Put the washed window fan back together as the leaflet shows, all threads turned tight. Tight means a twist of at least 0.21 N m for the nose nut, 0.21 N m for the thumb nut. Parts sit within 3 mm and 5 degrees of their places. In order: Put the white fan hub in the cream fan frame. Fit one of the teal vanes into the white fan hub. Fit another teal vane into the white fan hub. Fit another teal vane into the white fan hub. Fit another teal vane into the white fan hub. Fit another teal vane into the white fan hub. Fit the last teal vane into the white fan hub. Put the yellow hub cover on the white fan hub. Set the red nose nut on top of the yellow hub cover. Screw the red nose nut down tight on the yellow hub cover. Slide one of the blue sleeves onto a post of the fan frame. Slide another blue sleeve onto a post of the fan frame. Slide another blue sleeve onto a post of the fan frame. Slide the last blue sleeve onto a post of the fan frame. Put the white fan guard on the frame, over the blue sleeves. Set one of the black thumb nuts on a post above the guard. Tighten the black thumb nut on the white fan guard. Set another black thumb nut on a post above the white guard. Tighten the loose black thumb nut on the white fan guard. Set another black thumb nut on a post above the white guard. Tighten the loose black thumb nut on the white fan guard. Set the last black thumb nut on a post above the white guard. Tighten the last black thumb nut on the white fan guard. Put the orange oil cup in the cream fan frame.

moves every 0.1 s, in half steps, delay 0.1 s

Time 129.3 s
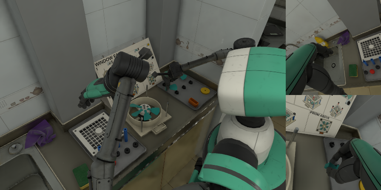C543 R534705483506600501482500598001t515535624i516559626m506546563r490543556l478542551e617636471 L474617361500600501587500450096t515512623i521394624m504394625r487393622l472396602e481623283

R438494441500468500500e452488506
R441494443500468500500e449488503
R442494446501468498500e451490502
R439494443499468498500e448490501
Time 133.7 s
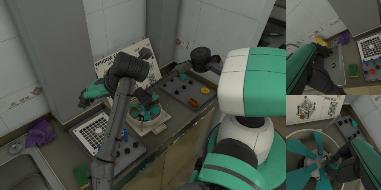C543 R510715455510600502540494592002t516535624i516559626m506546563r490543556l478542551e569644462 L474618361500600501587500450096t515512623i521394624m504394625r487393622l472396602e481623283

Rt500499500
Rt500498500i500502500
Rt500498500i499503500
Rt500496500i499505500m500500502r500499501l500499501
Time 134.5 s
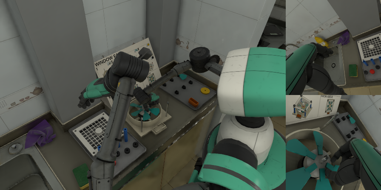C543 R510715454510600502541494591010t516529624i515565626m506545567r490541560l478540554e569644462 L474618361500600501587500450096t515512623i521394624m504394625r487393622l472396602e481623283

Rm500501503r500498504l501499504
Rm500500502l500500502
Rm500500502
Rr500501501l500500501
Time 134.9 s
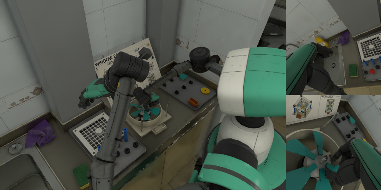C543 R510715454510600502541494591010t515529624i515565626m507544573r490539565l478539559e569644462 L474618361500600501587500450096t515512623i521394624m504394625r487393622l472396602e481623283

R500496500m500500502r500501501
R500480500r500501501e498482501
R501464504500502500500t500498500i500501500e503462503
R513466523501504502500e513452509
R528476544501508502500e535462519
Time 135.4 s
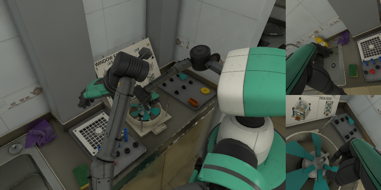C543 R510711455509600502542494591011t515528624i515566626m507544574r490540566l478539560e570638463 L474617361500600501587500450096t515512623i521394624m504394625r487393622l472396602e481623283

R546484570499510504500e559478528
R555488586499508504500e576486531
R551490581501508504500
R543490566501508504500
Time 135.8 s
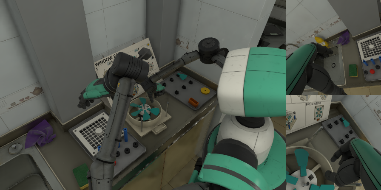C543 R520708470507600502547496588012t515527624i515566626m507544574r490540566l478539560e584634469 L474617361500600501587500450096t515512623i521394624m504394625r487393622l472396602e481623283

R542492563501510504500
R544494568501510504500
R545498572503510503500
R545500572503508503500e550496506
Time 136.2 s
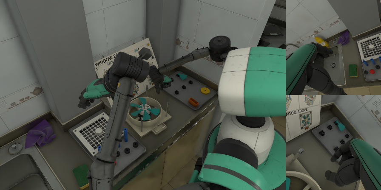C543 R529706484504600502553497584013t515527624i515566626m507544574r490540566l478539560e596635472 L474618360500600501587500450096t515512623i521394624m504394625r487393622l472396602e481623283

R547500572501508502500
R547500572501510504500
R546504570501510504500
R544508570503508503500
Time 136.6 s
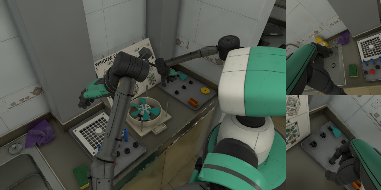C543 R539707500501600502559498581013t515527624i515566626m507544574r490540566l478539560e606635472 L474618361500600501587500450096t515512623i521394624m504394625r487393622l472396602e481623283

R545510572503508503500
R547510572503510503500
R546512570501510504500
R544514570502508506500
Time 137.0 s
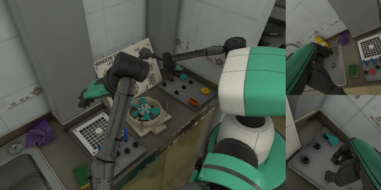C543 R549709515499600503564498577013t515527624i515566626m507544574r490540566l478539560e612637472 L474618361500600501587500450096t515512623i521394624m504394625r487393622l472396602e481623283

R544516570504508505500
R544518568503510503500
R545520568503510503500
R544522568501508504500
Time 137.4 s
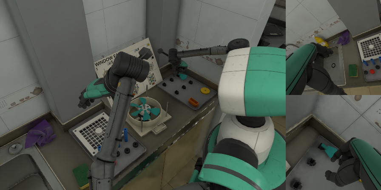C543 R559713530496600504569499572013t515527624i515566626m507544574r490540566l478539560e615638471 L474618361500600501587500450096t515512623i521394624m504394625r487393622l472396602e481623283

R544524568501508504500
R540524563503508503500e486502502
R526518538
R508510514502502501500
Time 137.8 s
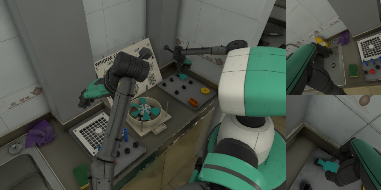C543 R568718543494600506573500568013t515527624i515566626m507544574r490540566l478539560e613639472 L474618361500600501587500450096t515512623i521394624m504394625r487393622l472396602e481623283

hold
hold
hold
hold
